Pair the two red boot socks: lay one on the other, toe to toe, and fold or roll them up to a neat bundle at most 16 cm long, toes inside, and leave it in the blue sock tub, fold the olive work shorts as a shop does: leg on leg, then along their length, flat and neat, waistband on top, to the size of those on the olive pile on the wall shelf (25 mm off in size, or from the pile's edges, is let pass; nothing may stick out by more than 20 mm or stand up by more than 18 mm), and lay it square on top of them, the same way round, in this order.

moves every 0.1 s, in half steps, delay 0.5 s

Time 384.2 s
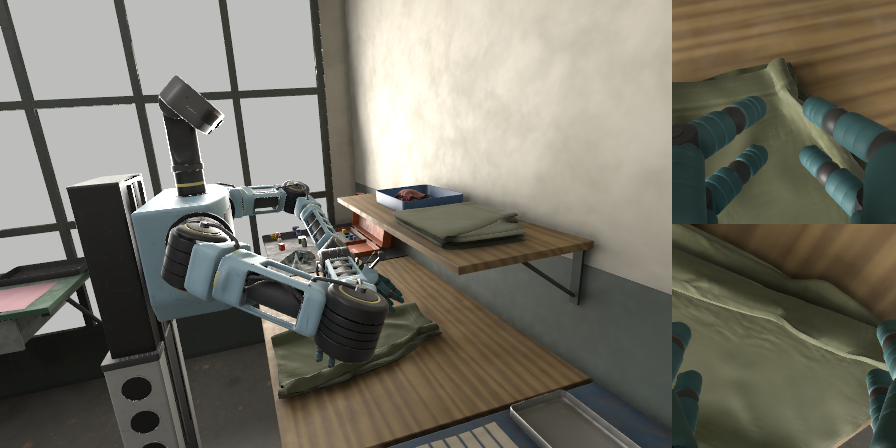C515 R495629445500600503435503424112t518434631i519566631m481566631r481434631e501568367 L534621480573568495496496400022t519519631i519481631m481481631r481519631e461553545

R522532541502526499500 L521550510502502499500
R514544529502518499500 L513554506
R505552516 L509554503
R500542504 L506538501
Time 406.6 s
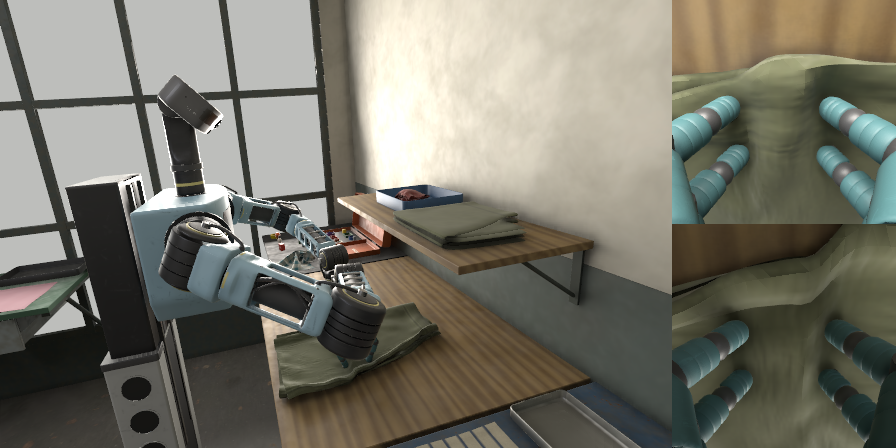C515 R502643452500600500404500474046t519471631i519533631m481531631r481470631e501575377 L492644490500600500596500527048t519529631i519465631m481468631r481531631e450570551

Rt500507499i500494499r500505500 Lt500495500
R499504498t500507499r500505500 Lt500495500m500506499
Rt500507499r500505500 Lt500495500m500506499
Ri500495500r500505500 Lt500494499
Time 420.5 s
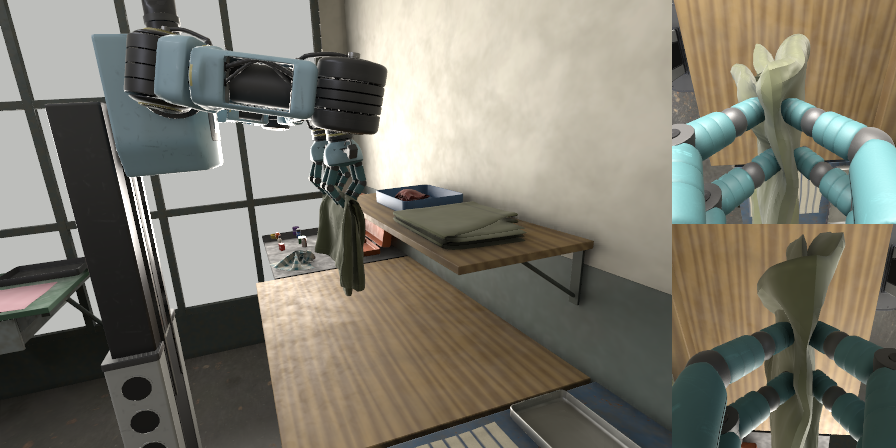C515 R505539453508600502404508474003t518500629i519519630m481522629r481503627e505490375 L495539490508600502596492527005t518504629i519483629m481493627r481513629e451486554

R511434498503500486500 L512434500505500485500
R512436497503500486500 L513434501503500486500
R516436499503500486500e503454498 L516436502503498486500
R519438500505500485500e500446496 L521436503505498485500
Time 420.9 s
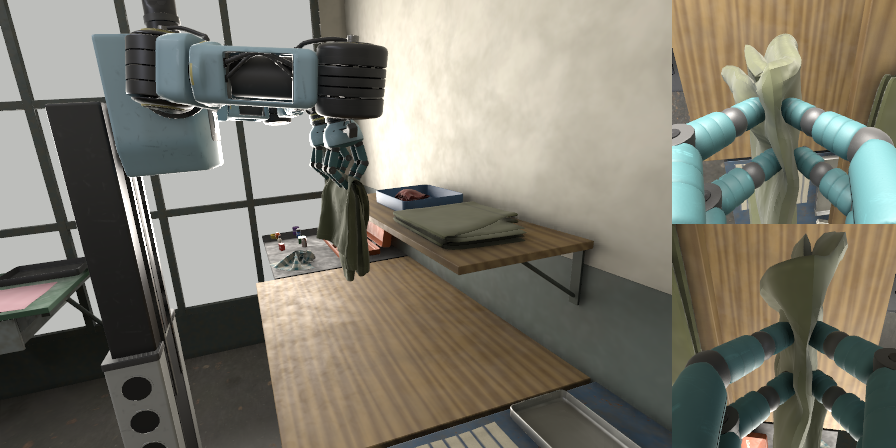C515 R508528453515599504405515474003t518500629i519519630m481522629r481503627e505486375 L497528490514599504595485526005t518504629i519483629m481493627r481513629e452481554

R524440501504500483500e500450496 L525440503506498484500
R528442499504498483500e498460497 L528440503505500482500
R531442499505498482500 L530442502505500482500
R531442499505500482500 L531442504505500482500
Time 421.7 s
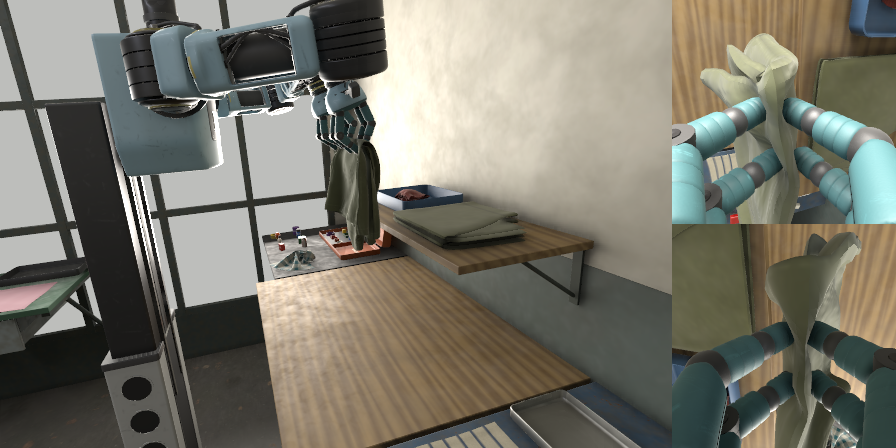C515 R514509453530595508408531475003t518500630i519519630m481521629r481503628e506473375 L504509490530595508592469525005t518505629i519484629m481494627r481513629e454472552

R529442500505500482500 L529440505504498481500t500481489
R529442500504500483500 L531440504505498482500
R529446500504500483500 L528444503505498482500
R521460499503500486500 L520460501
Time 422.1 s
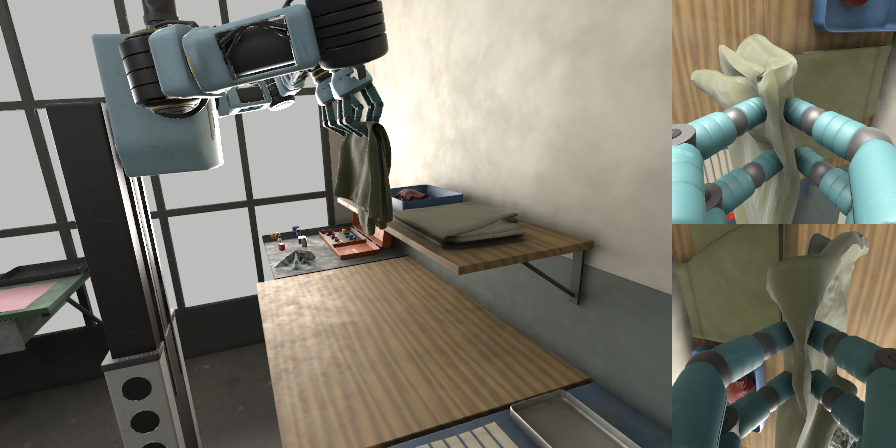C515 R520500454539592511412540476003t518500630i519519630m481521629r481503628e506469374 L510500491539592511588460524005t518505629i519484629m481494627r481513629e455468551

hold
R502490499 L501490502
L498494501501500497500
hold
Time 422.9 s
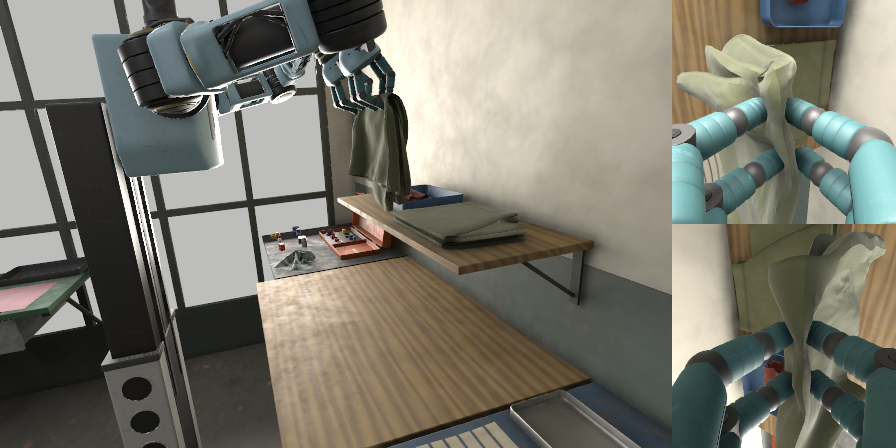C515 R528487454551585514418553478003t518500630i519519630m481521629r481502628e505463374 L518487491551585514582447523005t518505629i519484629m481494627r481513630e456463548

B529491500
B538488500
B545486500
B547486500
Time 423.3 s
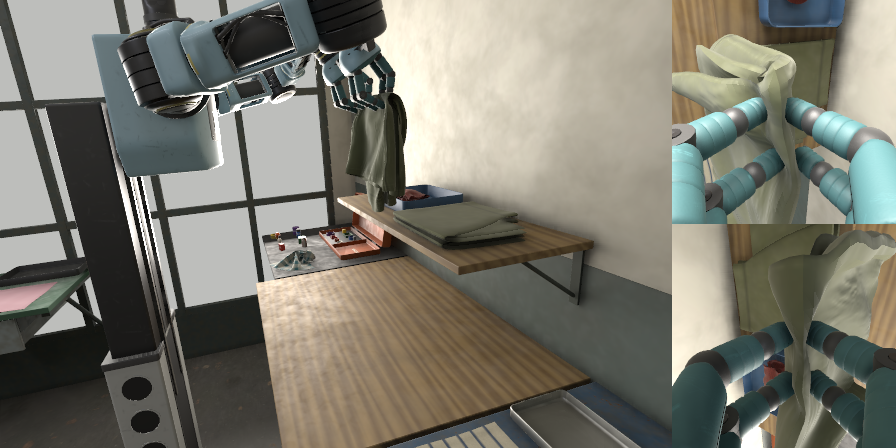C515 R528487454551585514418553478003t518500630i519519630m481521629r481502628e505463374 L518487491551585514582447523005t518505629i519484629m481494627r481513630e456463548

B545487500
B539489500
B530491500
B519494500
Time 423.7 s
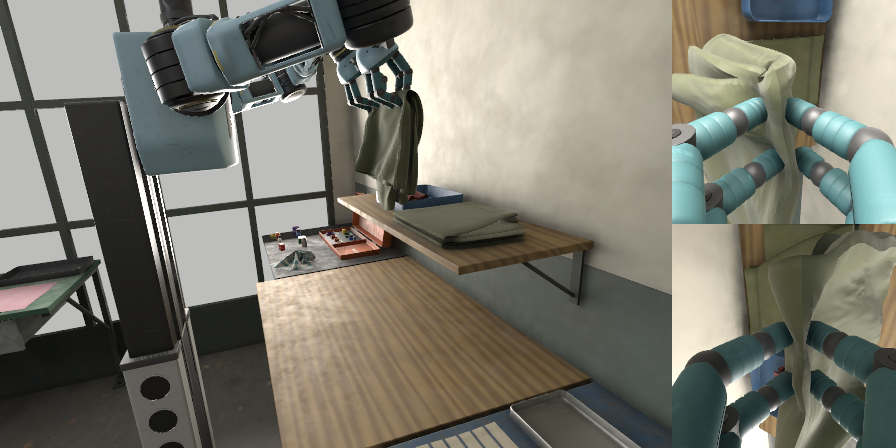C515 R540486454551585514418553478003t518500630i519519630m481521629r481502628e515464374 L530486491551585514582447523005t518505629i519484629m481494627r481513630e467463548

B508497500
hold
hold
L495498503
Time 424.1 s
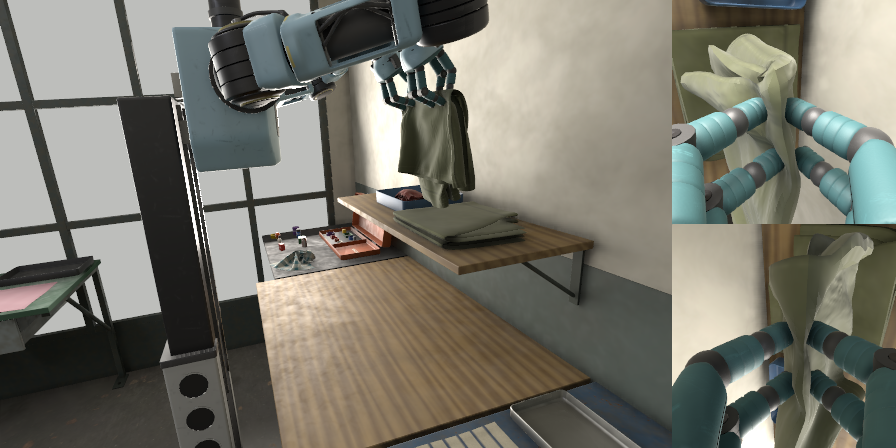C515 R561487454551585514418553478003t518500630i519519630m481521629r481502628e534463374 L551487491551585514582447523005t518505629i519484629m481494627r481513630e486463548

hold
hold
hold
hold
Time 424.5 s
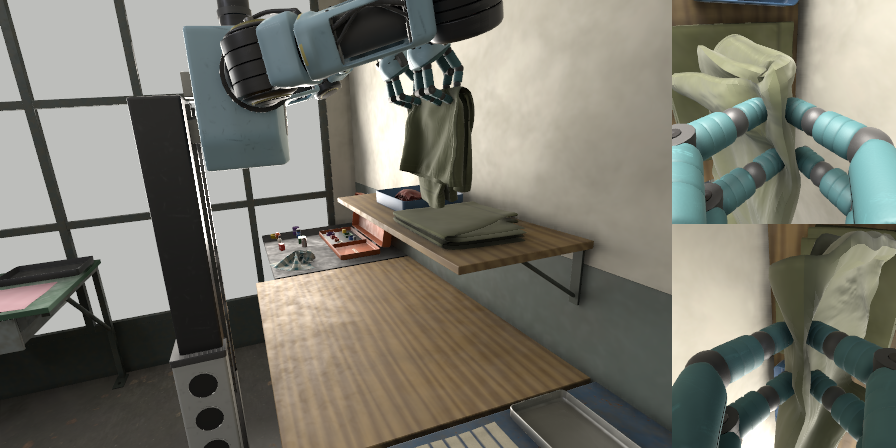C515 R563487453551585514418553478003t518500630i519519630m481521629r481502628e540463373 L553486490551585514582447523005t518505629i519484629m481494627r481513630e491462548

hold
L492498498
R494498499 L494498499500500500500
hold
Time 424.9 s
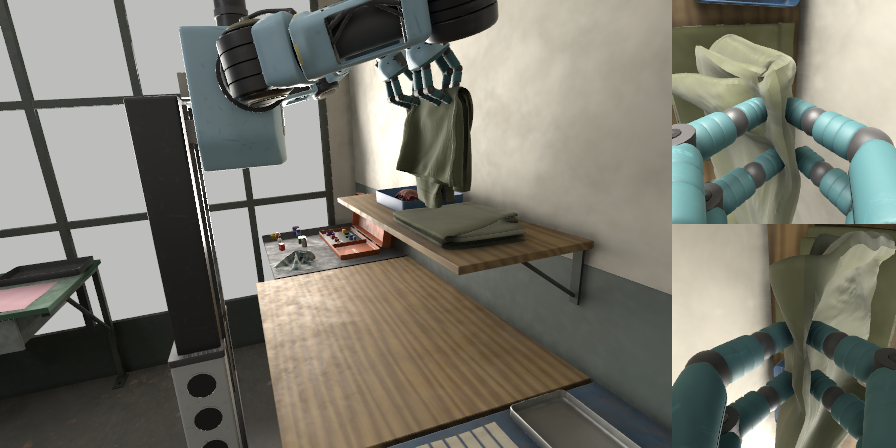C515 R563487454551585514418553478003t518500630i519519630m481521629r481502628e540463374 L553487491551585514582447523005t518505629i519484629m481494627r481513630e491463548

hold
hold
hold
hold
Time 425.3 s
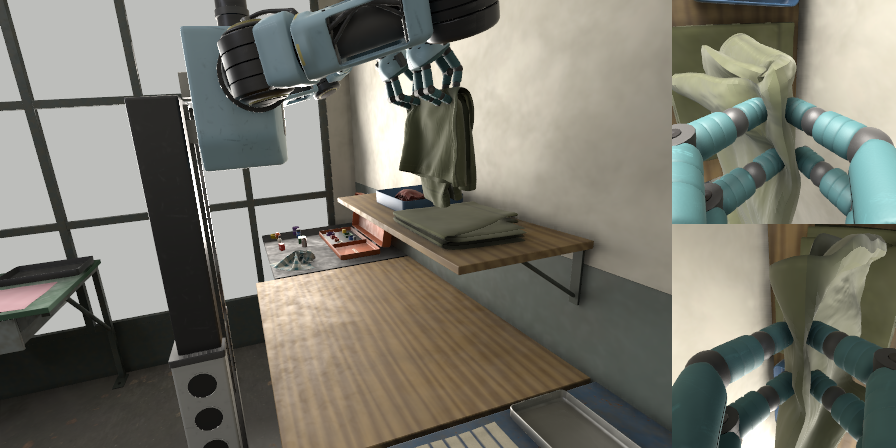C515 R563487454551585514418553478003t518500630i519519630m481521629r481502628e540463373 L552487490551585514582447523005t518505629i519484629m481494627r481513630e491463548

hold
hold
hold
hold
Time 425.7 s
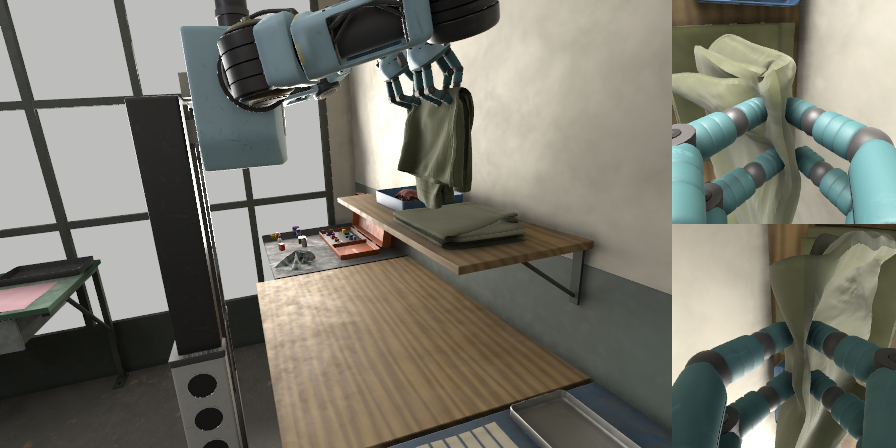C515 R563487454551585514418553478003t518500630i519519630m481521629r481502628e540463374 L553487490551585514582447523005t518505629i519484629m481494627r481513630e491463547

hold
hold
hold
hold
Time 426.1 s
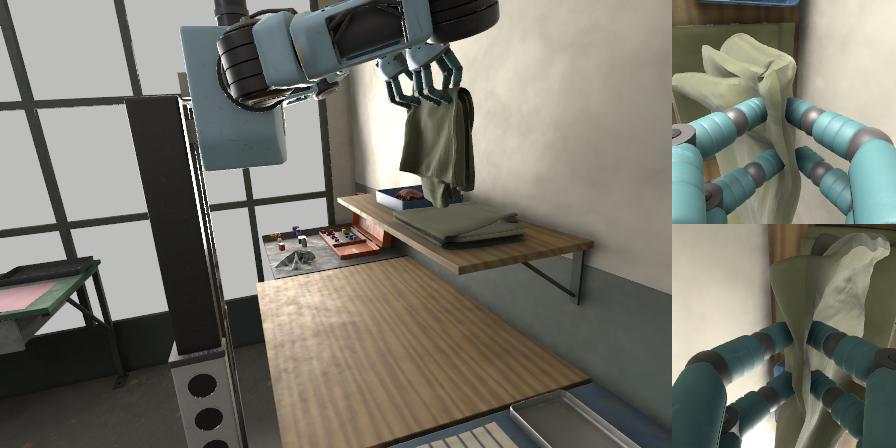C515 R563487454551585514418553477003t518500630i519519630m481521629r481502628e540463373 L553487490551585514582447523005t518505629i519484629m481494627r481513630e491463547

hold
hold
hold
hold
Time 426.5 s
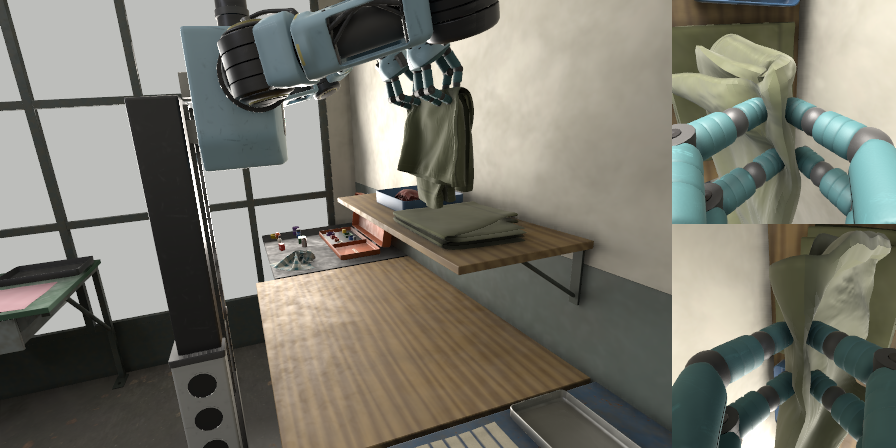C515 R563487454551585514418553478003t518500630i519519630m481521629r481502628e540463374 L553487490551585514582447523005t518505629i519484629m481494627r481513630e491463547

hold
hold
hold
hold
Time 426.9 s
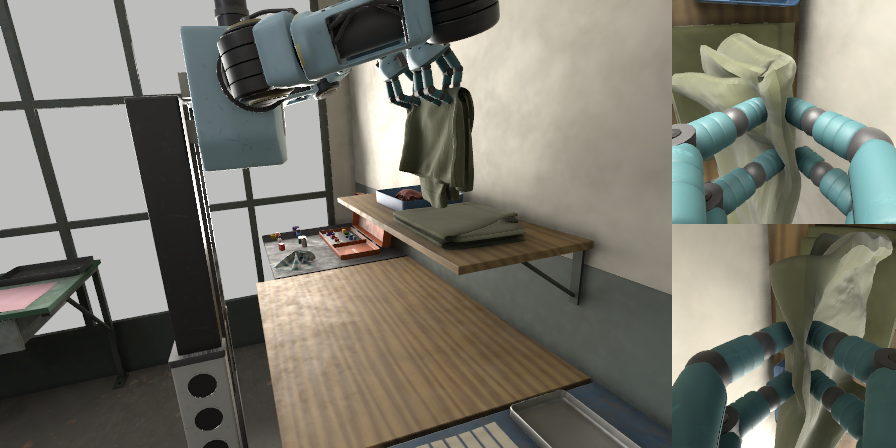C515 R563487454551585514418553477003t518500630i519519630m481521629r481502628e540463374 L553487490551585514582447523005t518505629i519484629m481494627r481513630e491463547

hold
hold
hold
hold
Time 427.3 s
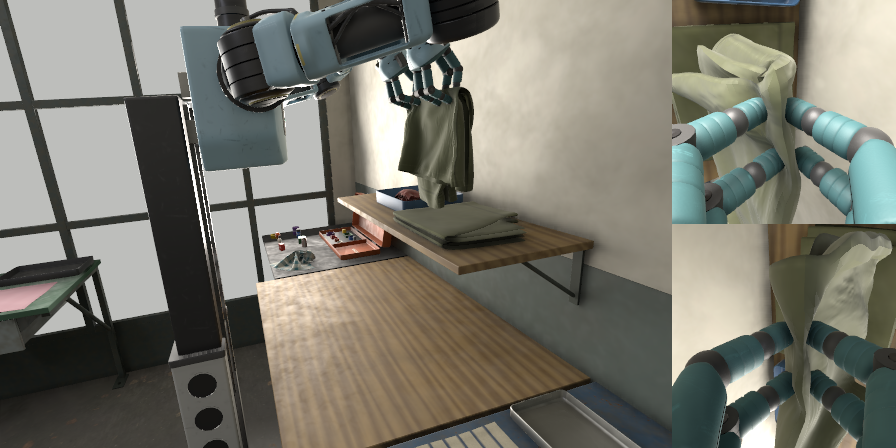C515 R563487454551585514418553477003t518500630i519519630m481521629r481502628e540463374 L553487490551585514582447523005t518505629i519484629m481494627r481513630e491463547

hold
hold
hold
hold
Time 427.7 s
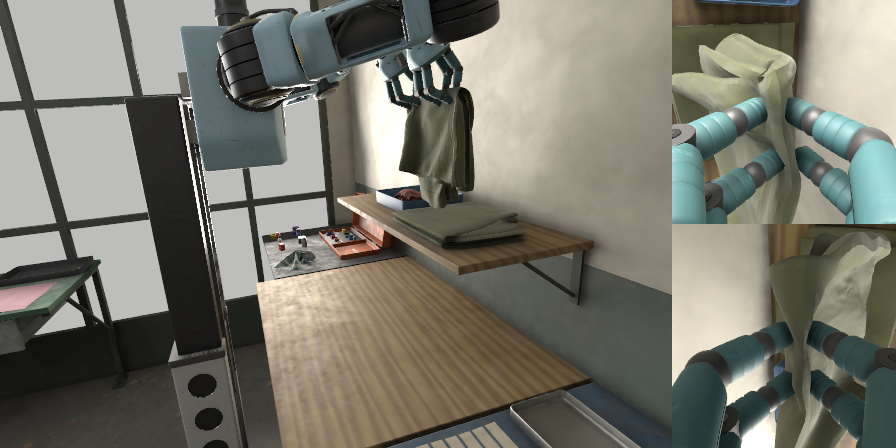C515 R563487454551585514418553477003t518500630i519519630m481521629r481502628e540463374 L553487490551585514582447523005t518505629i519484629m481494627r481513630e491463547

hold
hold
hold
hold
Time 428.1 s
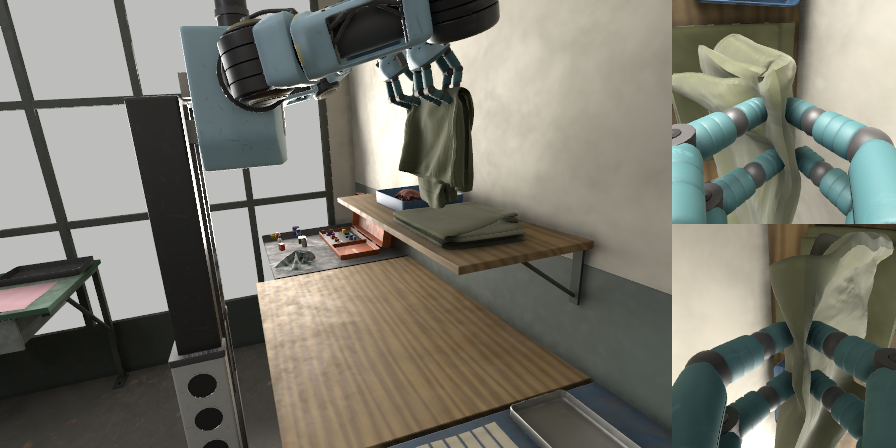C515 R563487454551585514418553477003t518500630i519519630m481521629r481502628e540463374 L553487490551585514582447523005t518505629i519484629m481494627r481513630e491463547

hold
hold
hold
hold
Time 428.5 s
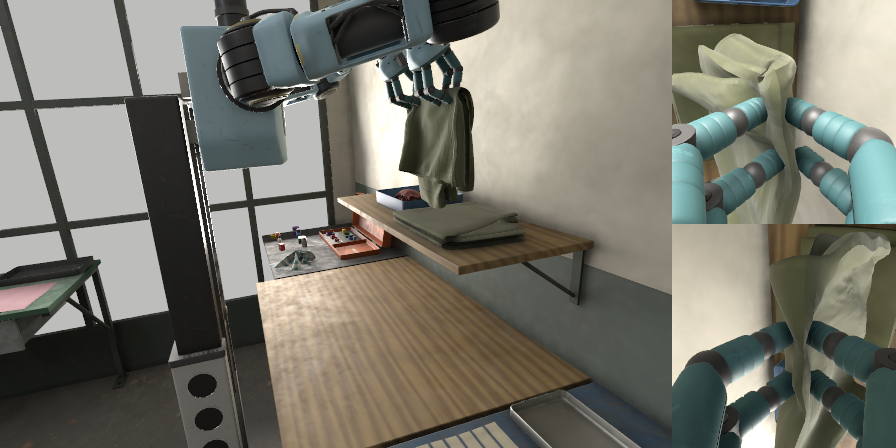C515 R563487454551585514418553477003t518500630i519519630m481521629r481502628e540463374 L553487490551585514582447523005t518505629i519484629m481494627r481513630e491463547

hold
hold
hold
hold
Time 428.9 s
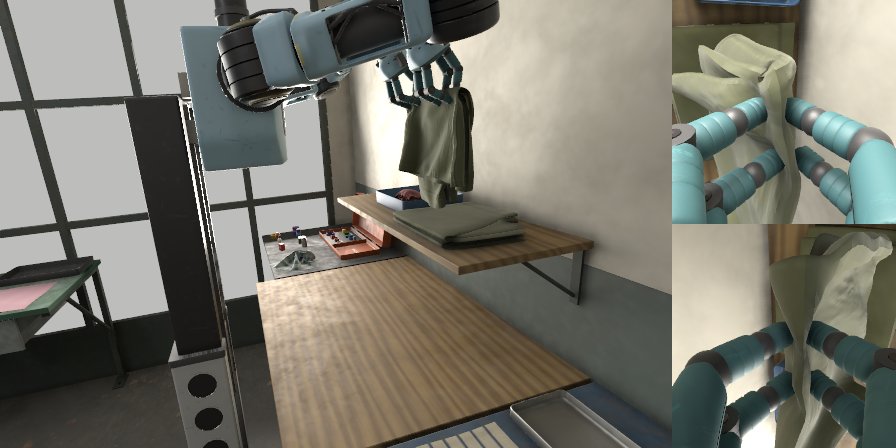C515 R563487454551585514418553477003t518500630i519519630m481521629r481502628e540463374 L553487490551585514582447523005t518505629i519484629m481494627r481513630e491463547

hold
hold
hold
hold
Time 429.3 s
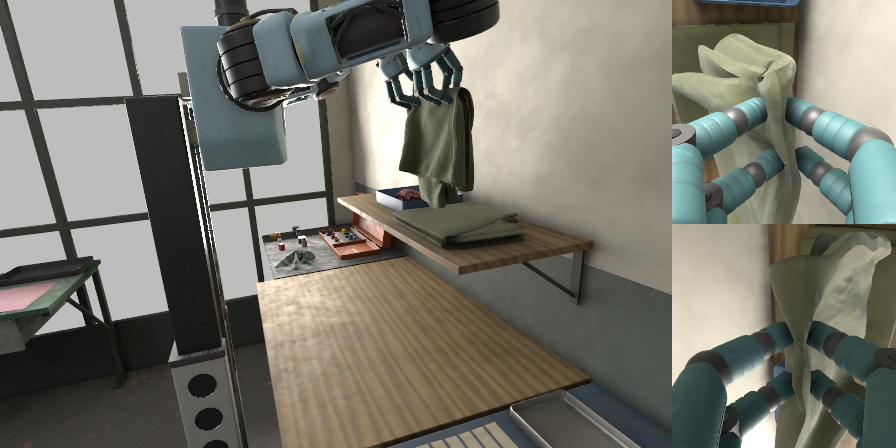C515 R563487454551585514418553477003t518500630i519519630m481521629r481502628e540463374 L553487490551585514582447523005t518505629i519484629m481494627r481513630e491463547

hold
hold
R511500502 L512500504501500497500
R526500507501500497500 L527502509
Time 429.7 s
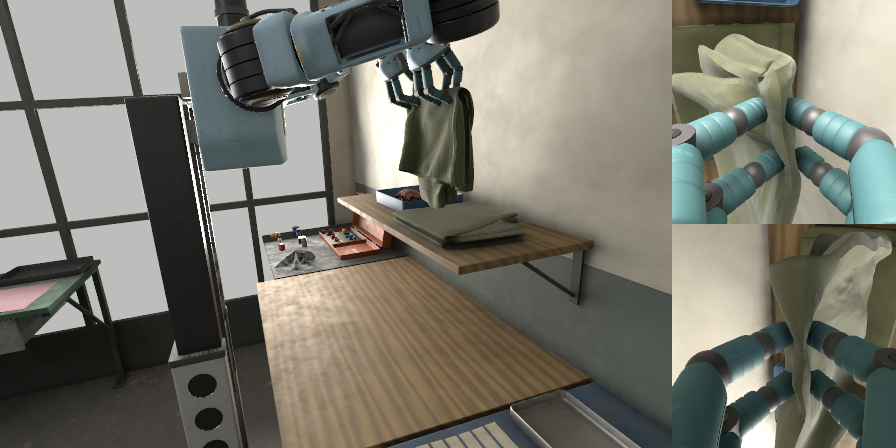C515 R563487454551585514418553477003t518500630i519519630m481521629r481502628e540463374 L553487490551585514582447523005t518505629i519484629m481494627r481513630e491463547

R538502511 L539504513501500494500
R544502512501500494500 L542504513
R545502514501500494500 L545502514501500494500
R544500512501500494500 L542502513501500494500
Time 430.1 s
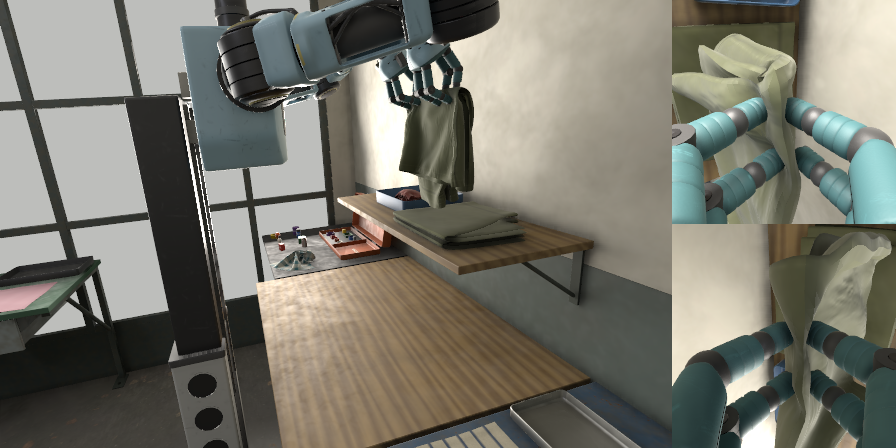C515 R563487454551585514418553477003t518500630i519519630m481521629r481502628e540463374 L553487490551585514582447523005t518505629i519484629m481494627r481513630e491463547

R544500512501500494500 L542502513501500494500
R543500511501500494500 L542502513501500494500
R542500513501498494500 L542502513501500494500
R544500512503500493500 L544502512501500494500
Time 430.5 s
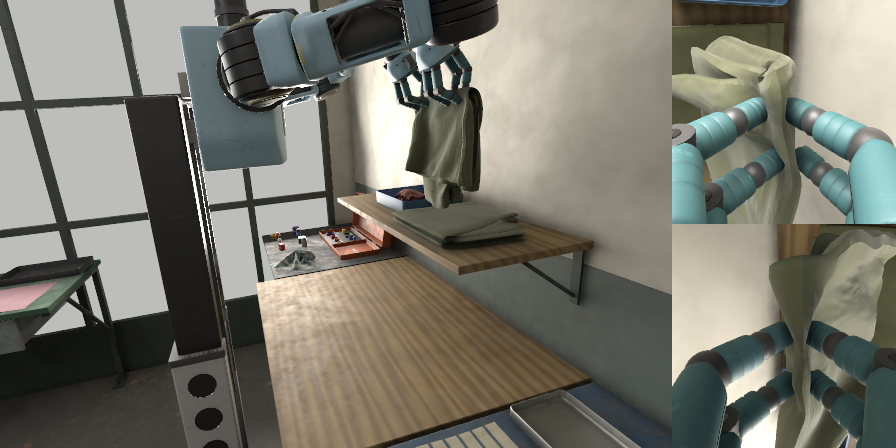C515 R569487456552584514419554478003t518500630i519519630m481521629r481502628e540464375 L559488492552584514581446522005t518505630i519484629m481494627r481513630e492463547

R544502512 L544502512501500494500
R544502512501500494500 L542502513501500494500
R542502513501498494500 L542502513503500493500
R541500512501498494500 L541504512503500493500
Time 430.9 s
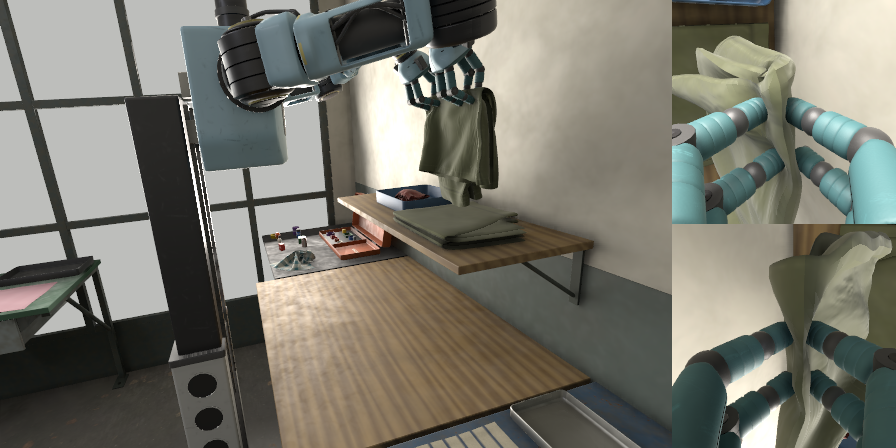C515 R577487458554583514420556478003t518500630i519519630m481521629r481502628e540464377 L567488495554583515580444522005t518505630i519484629m481494627r481513630e493464546

R541500512503500493500 L541504512500500493500
R543502511 L541506512500500493500
R544504512501500494500 L543506511
R543506511501500494500 L543508511501500494500
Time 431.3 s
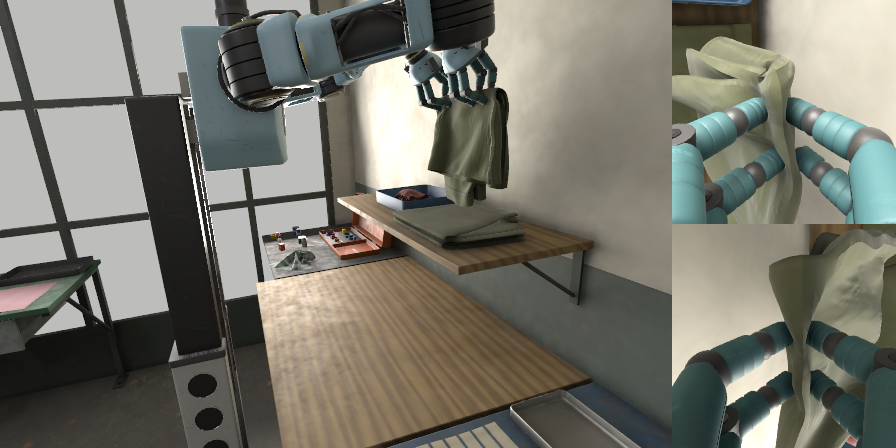C515 R585488460556581515421558479003t518500630i519519630m481521629r481502628e541465379 L575489497556581515579442522005t519505630i519484629m481494627r481513630e495465544

R544506512 L544508512
R543506511501500494500 L541508512501500494500
R543506511501500494500 L541508512
R541506512501500494500 L541508512501500494500
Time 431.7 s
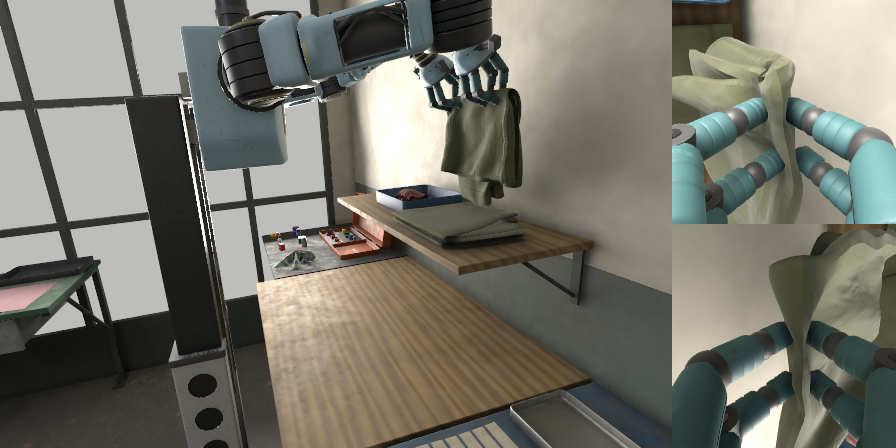C515 R592489462558580516423560479003t518500630i519519630m481521629r481503628e541465382 L582490499558580516577440521004t519505630i519484629m481494627r481513630e496466542

R541506512501500494500 L541508512501500494500
R538504511 L538506511
R528502506 L526504507502500496500
R514500503502498496500 L512500504
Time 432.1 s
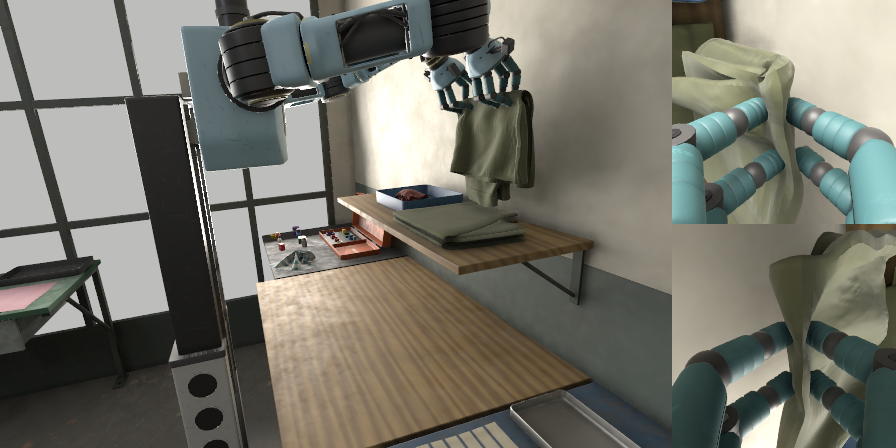C515 R600490465560579516424562479003t518500630i519519630m481521629r481503628e542466385 L590492501560579516576438521004t519505630i519484629m481494627r481513630e499467539

R502498499
hold
hold
hold
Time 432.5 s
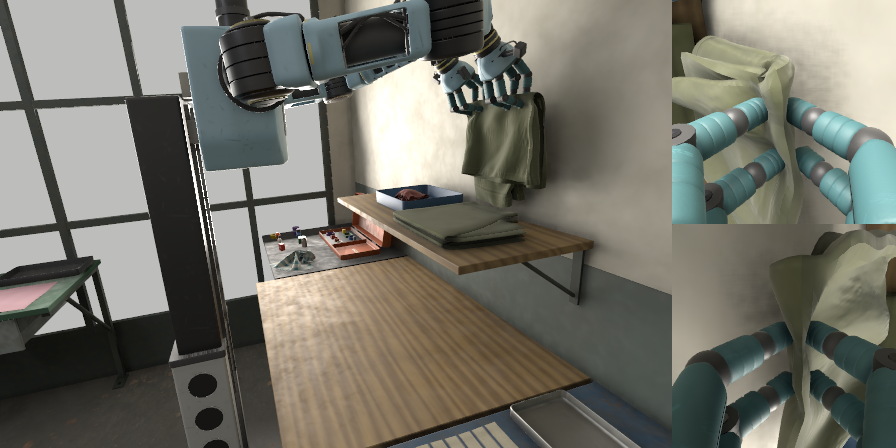C515 R607491467561577516425563480003t518500630i519519630m481521629r481503628e542467389 L597494503561577516575437520004t519505630i519484628m481494627r481513630e501468536

hold
hold
hold
hold
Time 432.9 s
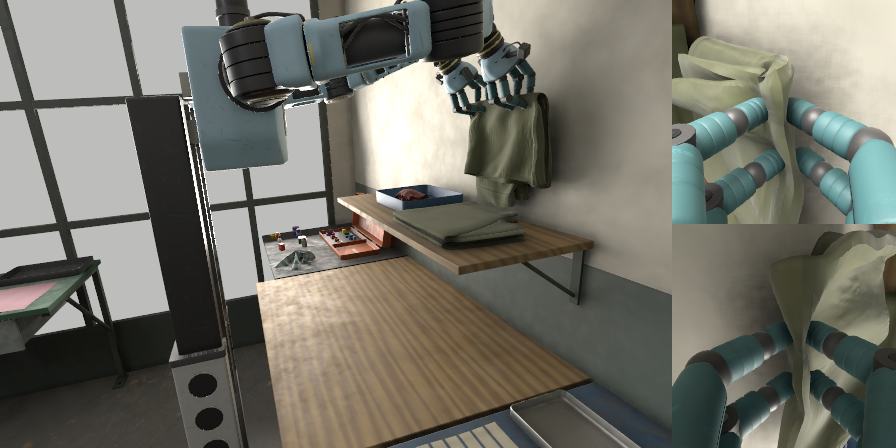C515 R609491467562577517426564479003t518500630i519519630m481521629r481503628e542467390 L598494504562577517574436520004t519505630i519485628m481494627r481513630e501468535

R493496497 L494498499
hold
L494498499
R494498499
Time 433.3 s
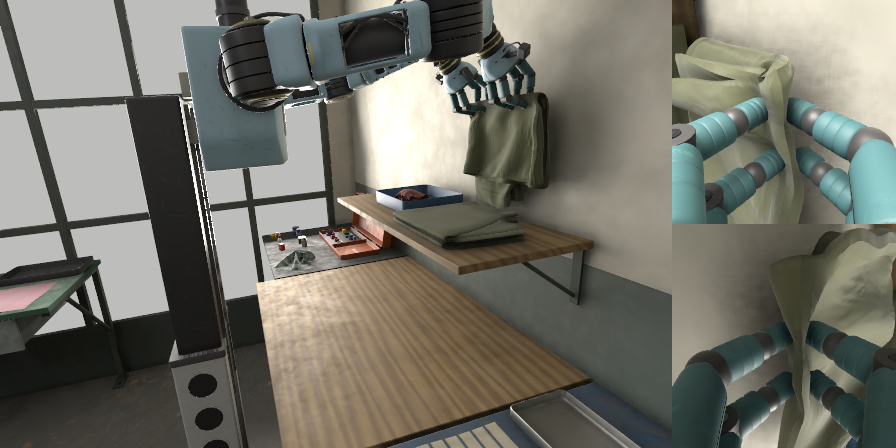C515 R609491467562577518426564479003t518500630i519519630m481521629r481503628e542467390 L599494504562577517574436520004t519505630i519485628m481494627r481513630e501468535

hold
hold
hold
hold
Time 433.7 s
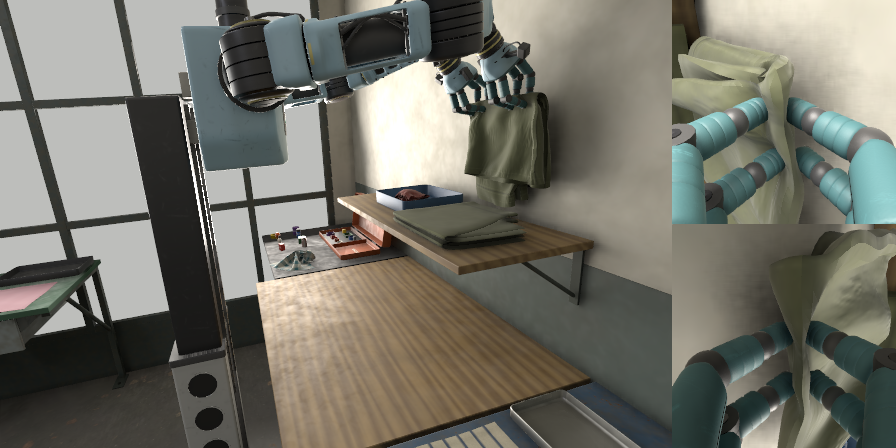C515 R609491467562576518426564480003t518500630i519519630m481521629r481503628e542467390 L598494504562577517574436520004t519505630i519485628m481494627r481513630e501468535

hold
hold
hold
hold
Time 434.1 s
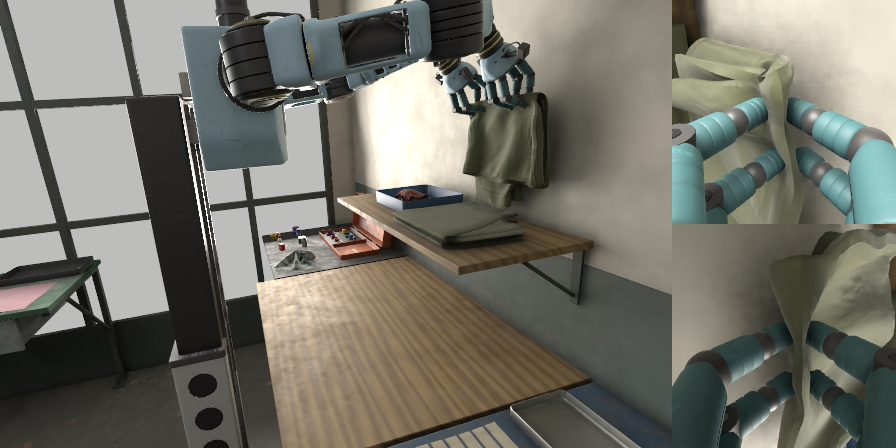C515 R608491467562577518426564480003t518500630i519519630m481521629r481503628e542467390 L598494504562577517574436520004t519505630i519485628m481494627r481513630e501468535

hold
hold
hold
hold
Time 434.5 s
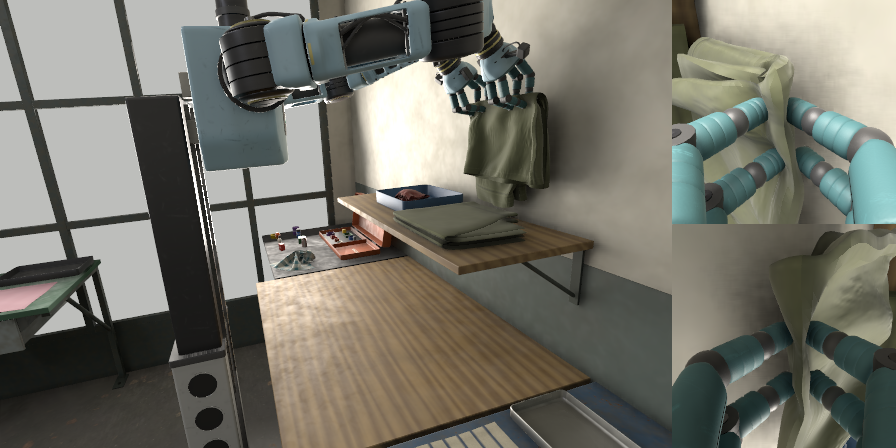C515 R608491467562577518426564480003t518500630i519519630m481521629r481503628e542467390 L598494504562577517574436520004t519505630i519485628m481494627r481513630e501468535

hold
R503502501 L504502502501498497500
R511506502501500497500 L512506504
R519508504 L518510505500498496500
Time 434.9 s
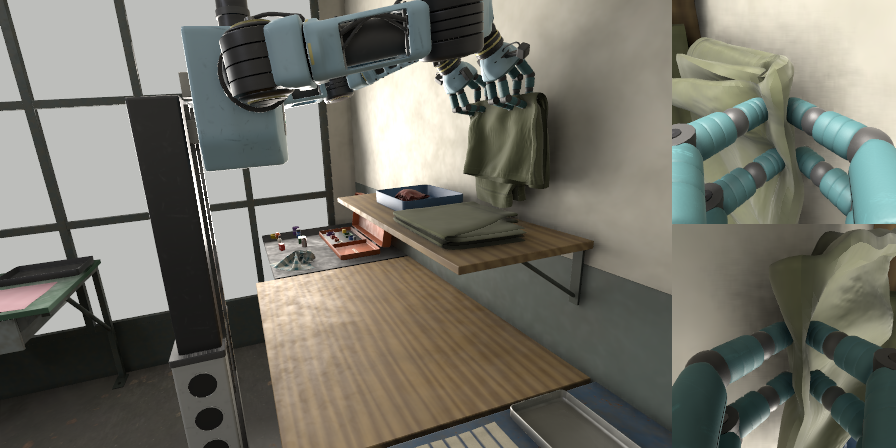C515 R608491467562577518426564480003t518500630i519519630m481521629r481503628e542467390 L598494504562577517574436520004t519505630i519485628m481494627r481513630e501468535

R522510505500502496500 L519510504
R515514505 L515514505
R507518503 L507516503501500497500
R500522500501500497500 L500520500502500496500
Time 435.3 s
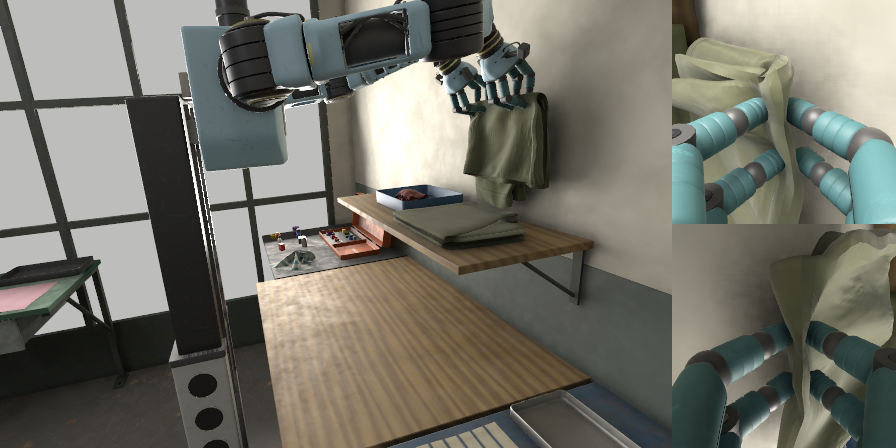C515 R609491467562576518426564479003t518500630i519519630m481521629r481502628e542467390 L599494504562576517574436520004t519505630i519485628m481494627r481513630e501468535

R496524498 L494522499501500494500
R493526497502500496500 L493526497
R492526498 L493526500
R488524496 L489524498501500497500
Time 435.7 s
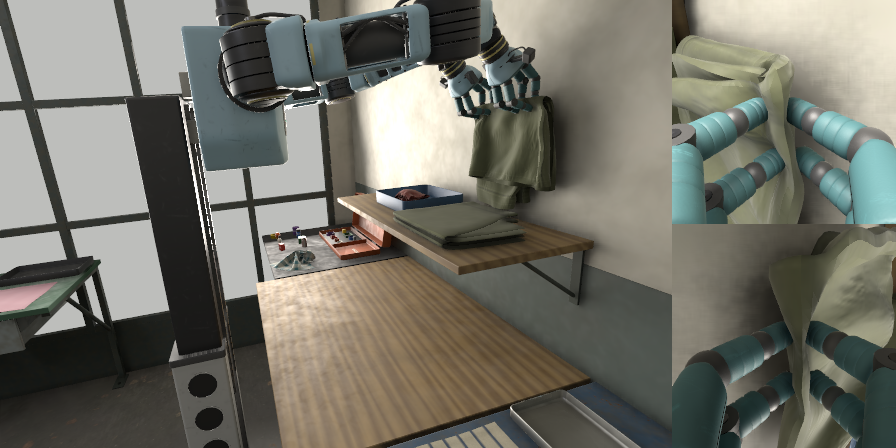C515 R613494468563576517427565480003t518500630i519519630m481521629r481502628e542468392 L602496505563576517573435521004t519505630i519485628m481494627r481513630e502469534

R482520495500500496500 L483520496501500497500
R477518494501500494500 L480518494501500494500
R474516493 L477518494
R473516491502500496500 L474518493501500494500
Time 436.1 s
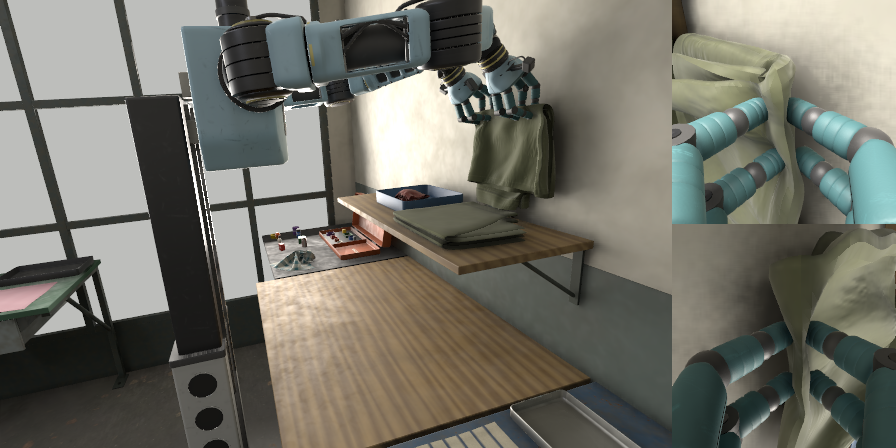C515 R613498468564575517428567480003t518500630i519519630m481521629r481502628e542470392 L602500505564574518571433520004t519505630i519485628m481495627r481513630e502471535

R476516492502500496500 L474516493
R476516492501500494500 L475516495501500494500
R478516493 L478516495
R482510495 L483512496
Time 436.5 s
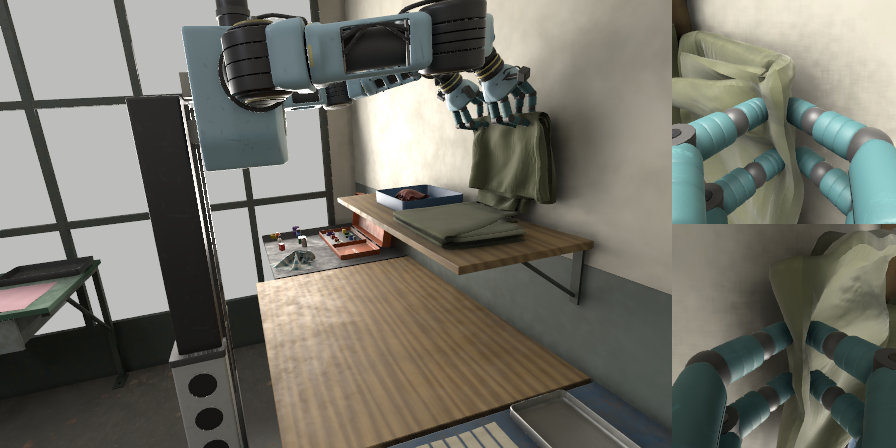C515 R610502468566573518430568481003t518500630i519519630m481521629r481502628e542472389 L601504504566573518570432520004t519505630i519485628m481495627r481513630e501473537

Lr500473484
hold
hold
hold
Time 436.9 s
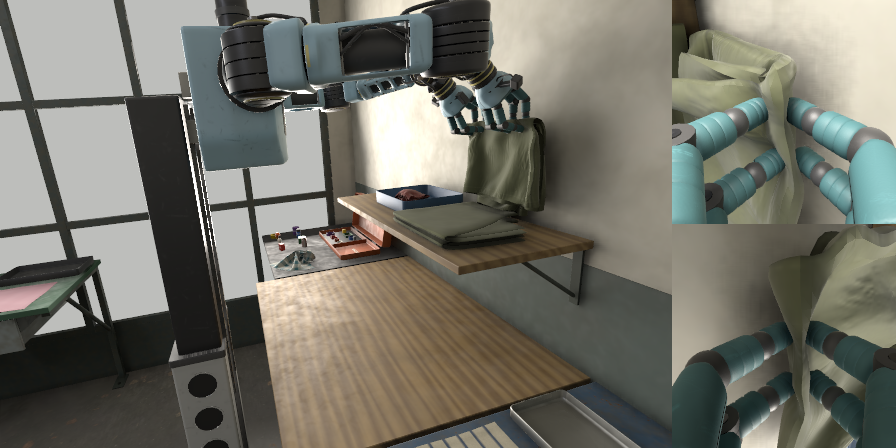C515 R607505466568571518431570481003t518499630i519519630m481521629r481502628e542474385 L597507503568571519568430520004t519505630i519485628m481495627r481514630e499475540

hold
R496498498
hold
hold
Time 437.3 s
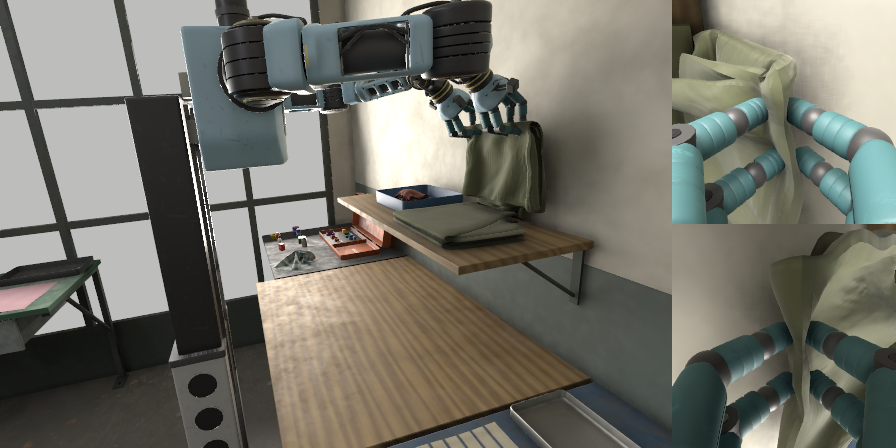C515 R605506466568571518432570481003t518499630i519519630m481521629r481502628e542475384 L596508503568571519568429519004t519505630i519485628m481495627r481513630e498476541

R502488499 L500486500
R506476501 L504476500
R508466502500498500500 L507466500
R508462502 L508464502501500502500
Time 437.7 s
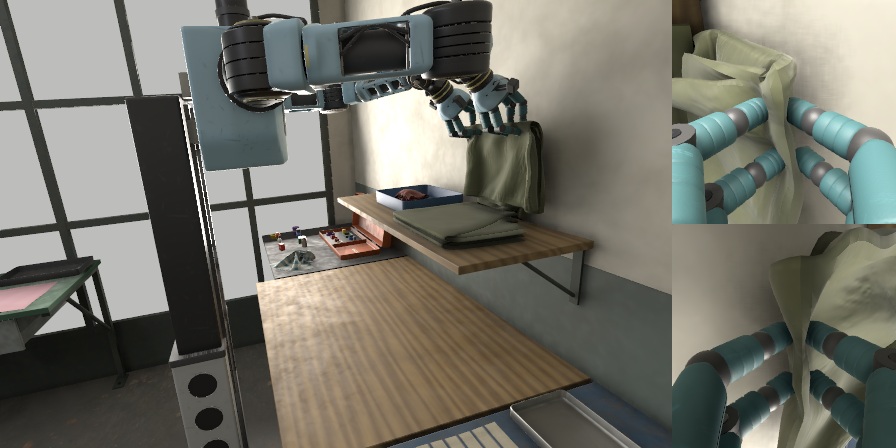C515 R605506466568571518431570481003t518499630i519519630m481521629r481502628e542475384 L596508503568571519568429519004t519505630i519485628m481495627r481513630e498476541

R508462502 L508462502
R508462502 L508462502
R508462502500500500500 L508462502
R508462502 L507462503
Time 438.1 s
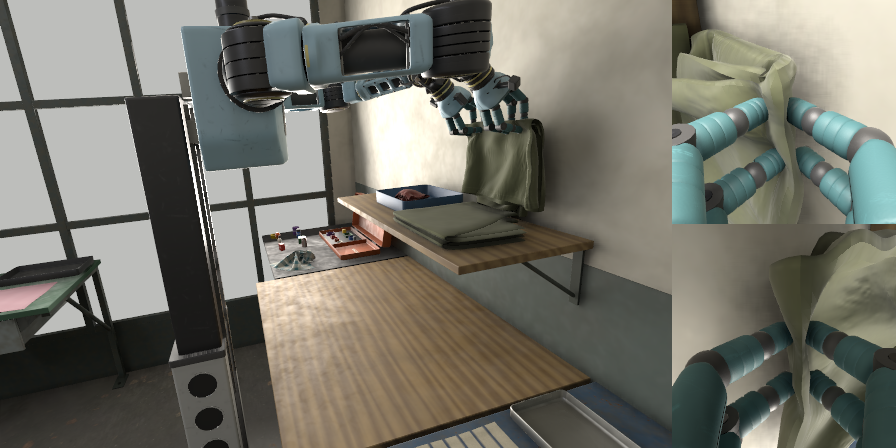C515 R606504466568571518431570481003t518499630i519519630m481521629r481502628e542474384 L597506503568571519568429519004t519505630i519485628m481495627r481513630e499475540

R508462502 L507462503
R507464503 L506462501
R508466502 L508466502
R511470502 L511472502
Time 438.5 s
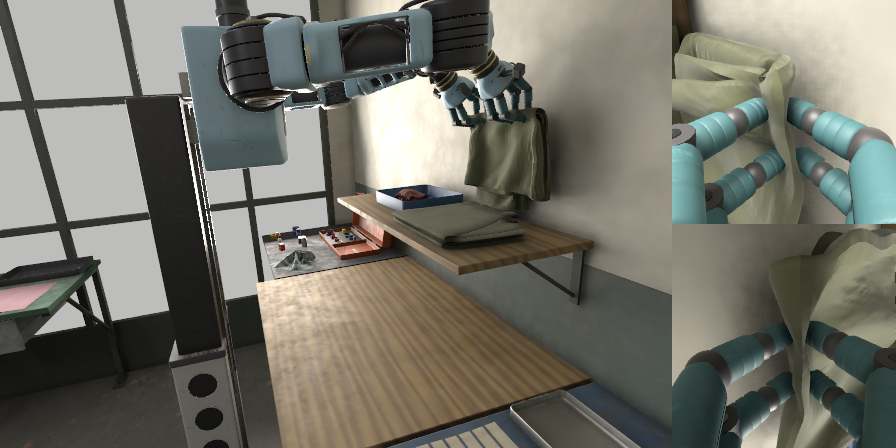C515 R608498467567571519431570481003t518499630i519519630m481521629r481502628e542472386 L598501503567572519569430519004t519505630i519485628m481495627r481513630e500472538

R517482504 L518482505
R522492505 L522492507
R519498504 L518498505
hold
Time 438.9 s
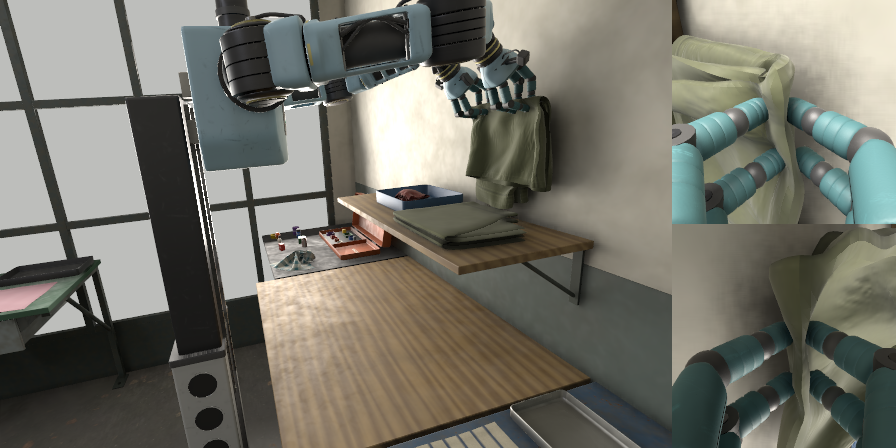C515 R610492467567572519431570481003t518499630i519519630m481521629r481502628e542469388 L600495504567572519569430519004t519505630i519485628m481495627r481513630e501470537

hold
hold
hold
hold
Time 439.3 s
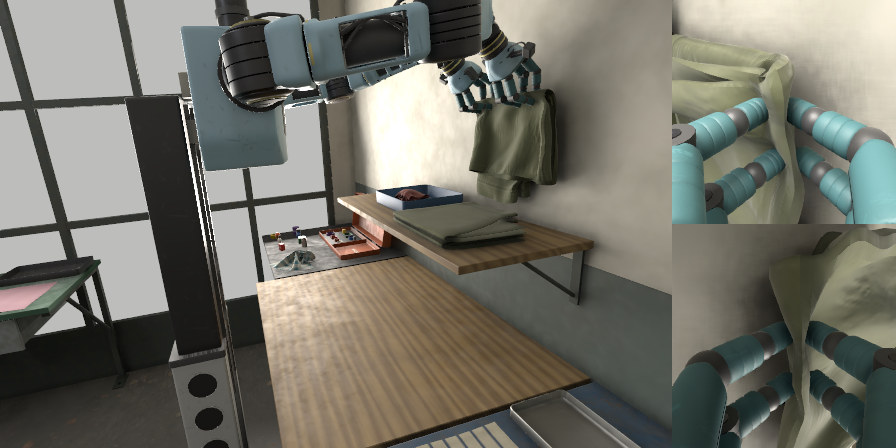C515 R614490468567572518431570481003t518499630i519519630m481521629r481502628e542468391 L604492505567572519569430519004t519505630i519485628m481495627r481513630e502468534

hold
hold
hold
hold
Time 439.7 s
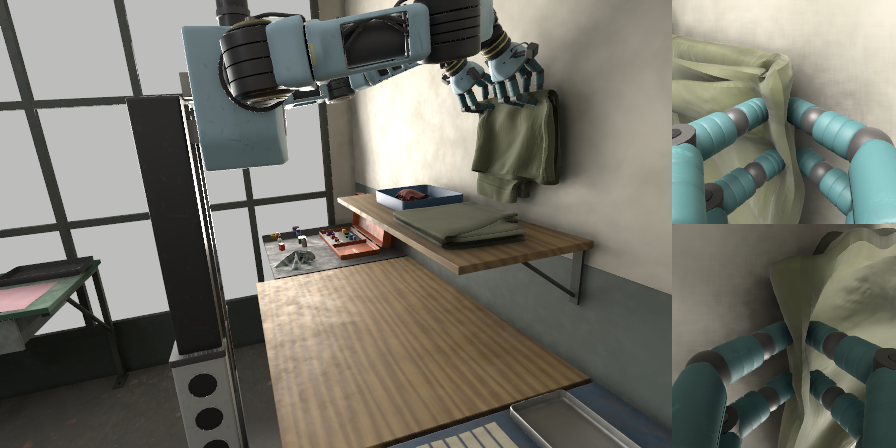C515 R615490468567572519431570481003t518499630i519519630m481521629r481502628e542468392 L605492505567572519569430519004t519505630i519485628m481495627r481513630e502468533

hold
hold
hold
R494508499 L496506500
